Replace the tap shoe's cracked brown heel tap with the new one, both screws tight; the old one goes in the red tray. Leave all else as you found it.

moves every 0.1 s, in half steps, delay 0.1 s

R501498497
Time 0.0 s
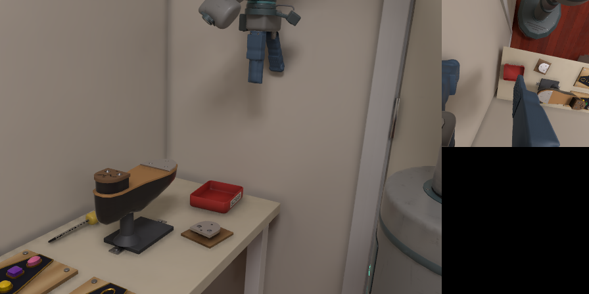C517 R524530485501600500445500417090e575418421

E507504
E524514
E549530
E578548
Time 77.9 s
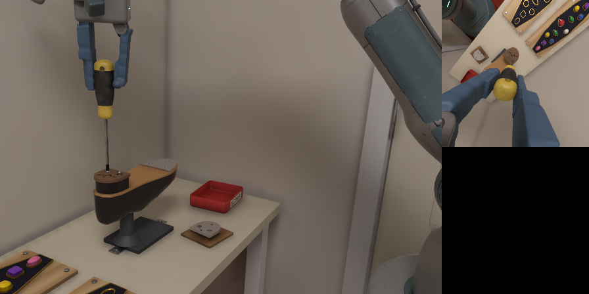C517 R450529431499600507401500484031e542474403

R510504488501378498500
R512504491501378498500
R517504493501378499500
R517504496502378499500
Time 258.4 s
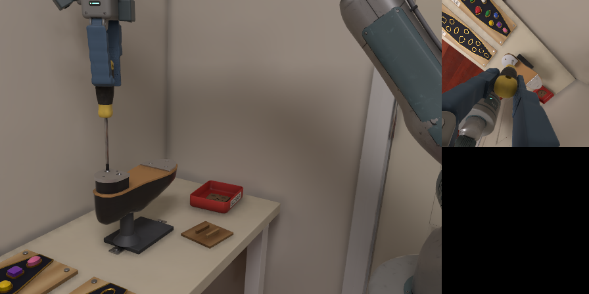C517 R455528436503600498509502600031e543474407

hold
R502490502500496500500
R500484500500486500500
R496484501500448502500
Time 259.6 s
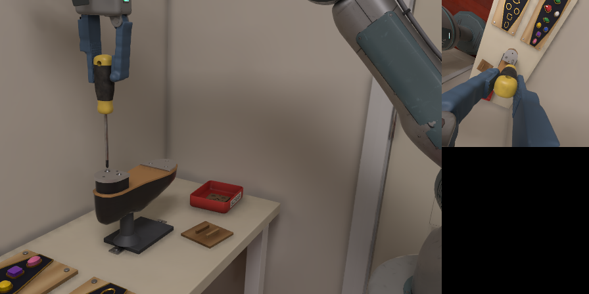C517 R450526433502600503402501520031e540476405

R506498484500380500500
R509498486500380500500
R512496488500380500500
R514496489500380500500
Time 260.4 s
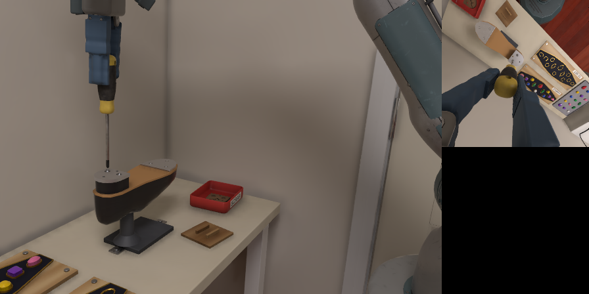C517 R453526428496600500513501401031e548469403

R517498506502378500500
R516496507502378501500
R514498511503380500500
R513498512503380500500
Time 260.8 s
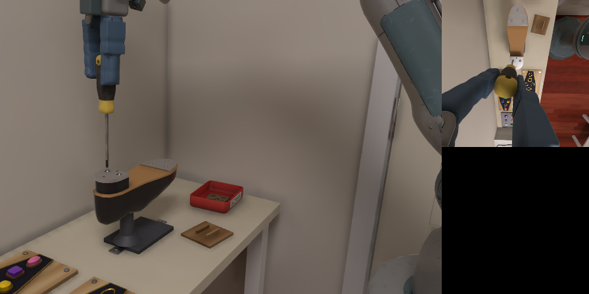C517 R456526429497600497586501448031e549469404

R511498512503388501500
R507500509502430501500
R504504504502474502500
R504506498
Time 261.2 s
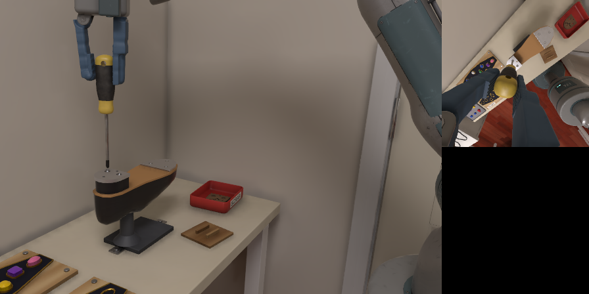C517 R457527431499600496600501509031e549469405

R502506496500508500500
R500502492498550500500
R496500488498594500500
R492500485498616500500
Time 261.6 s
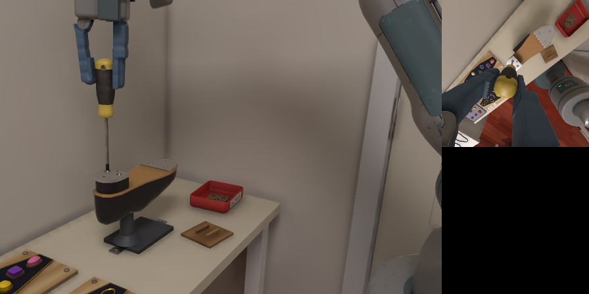C517 R457528430498600496600501496031e549469404

R489498487498620501500
R486498492498620501500
R484498496497620503500
R486498500498620503500
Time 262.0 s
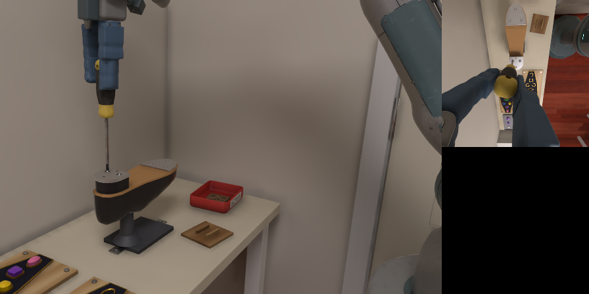C517 R455528428497600499561501421031e549469403

R485498505499620504500
R487498508500620502500
R487498513500620502500
R492498515501620502500
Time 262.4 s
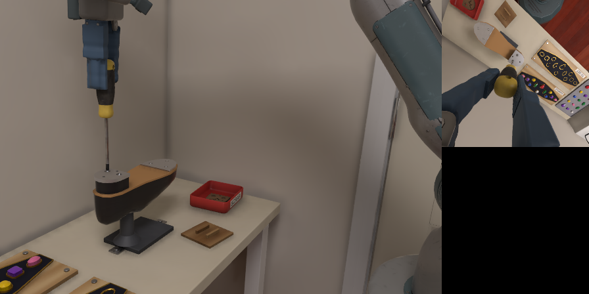C517 R451528428498600502466502406031e543472403

R497498518499622503500
R499498520500622503500
R502498518502620501500
R506500518502620501500
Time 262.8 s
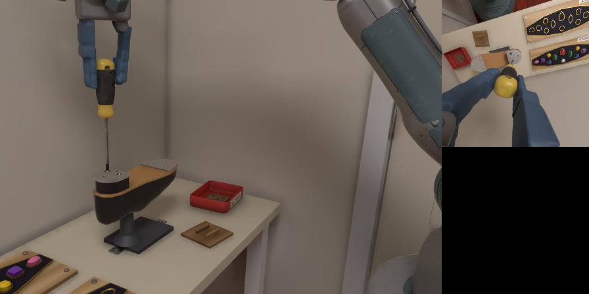C517 R449528432500600503405501469031e540476405

R512498516502620500500
R515498515502620502500
R517498514502620499500
R519500510500620500500
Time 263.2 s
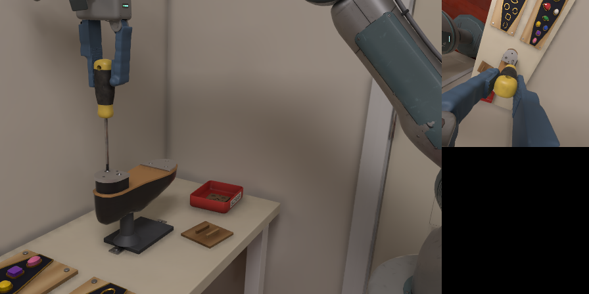C517 R450528435502600502410501545031e540476406

R521500505500620500500
R519498500501620498500
R516498497501612498500
R510498497500570498500
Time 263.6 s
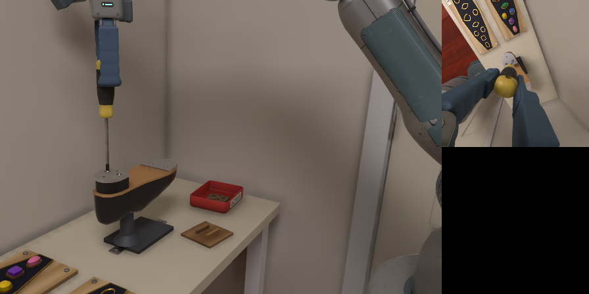C517 R454528436503600498489502599031e543474407

R506498499500526500500
hold
hold
R502490500502496500500
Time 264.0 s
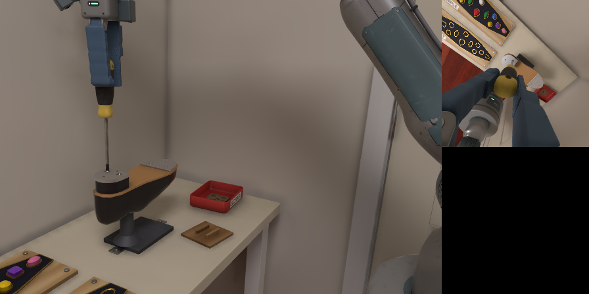C517 R455528436503600498510502599031e543474407

R502484500502486500500
R496484499502450502500
R490492499500410502500
R486496498500388500500
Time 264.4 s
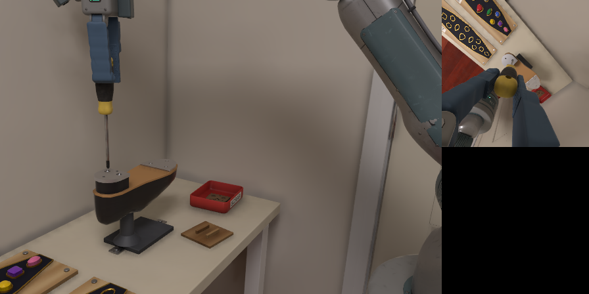C517 R454526436503600499493501600031e542474407

R487498495500382500500
R491498491499380502500
R493496490499380502500
R496496488500380500500
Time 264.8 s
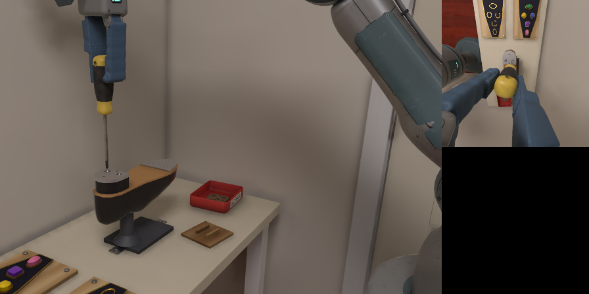C517 R451526434503600502414501551031e540476406

R498496486501380502500
R500496484500380502500
R504496484500380500500
R508498486501380498500
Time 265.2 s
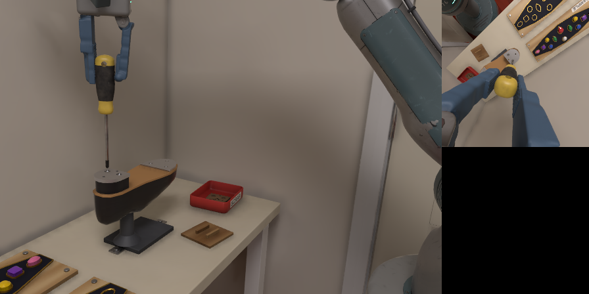C517 R450526431499600504406500465031e542473404

R511498488500380500500
R514498489500380500500
R517496492500380500500
R518496496502380499500
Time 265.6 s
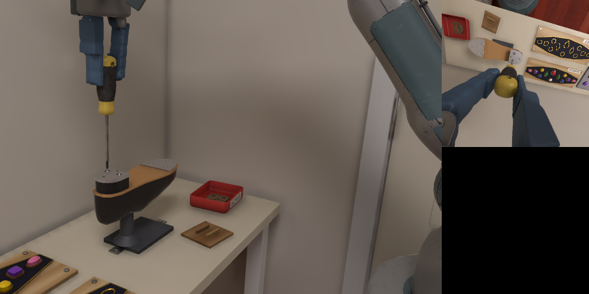C517 R451526428496600502469500405031e546470403

R520496498502380500500
R520496500502380500500
R520498504502380500500
R516498509502380501500
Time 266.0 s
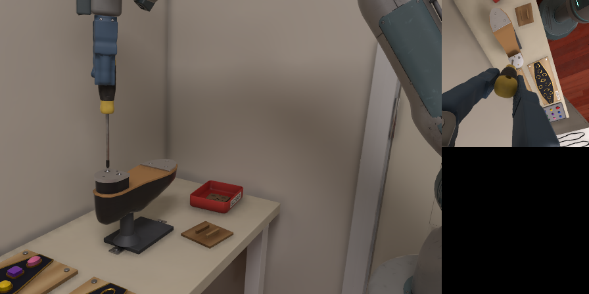C517 R454526428496600499545501410031e549469403

R514496511503378500500
R512496514503378500500
R511498512503388501500
R506502509501430502500
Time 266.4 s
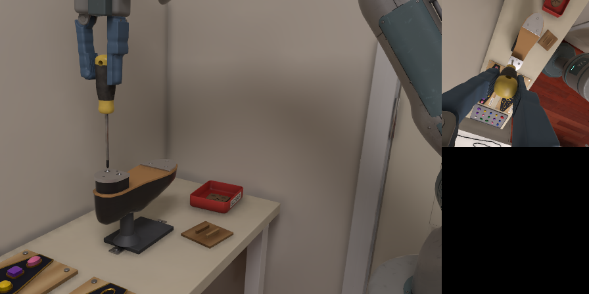C517 R457526430498600496598501479031e549469404

R504504502500474502500
R504506498
R504506496502508500500
R500504492500550500500
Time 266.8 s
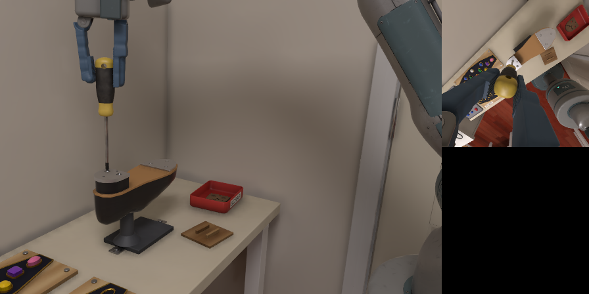C517 R458528431499600496599502510031e549469404

R496500486498594500500
R492500485498616500500
R489500487498620501500
R486500493497620502500
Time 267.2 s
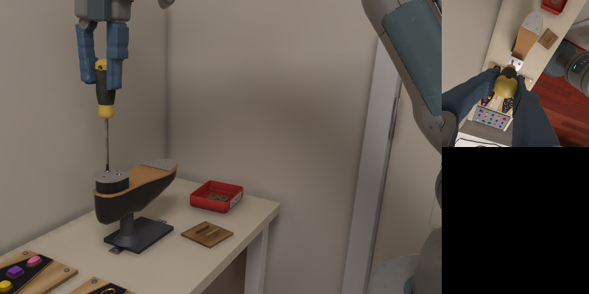C517 R456528429497600498589502455031e550468403

R486500497496620501500
R485500502496620502500
R483500504497620501500
R487500508500620502500
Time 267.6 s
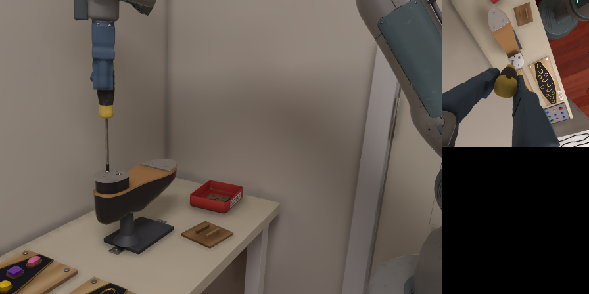C517 R453528428497600500520501402031e547470402

R489500511500620502500
R492500515499620502500
R494500517499620503500
R499500520500622503500
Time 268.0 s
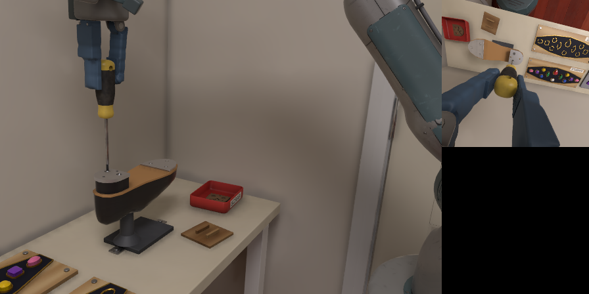C517 R450528429499600503437501422031e543473403

R503500520500622503500
R507500520499620502500
R509500518500620500500
R513500516500620500500
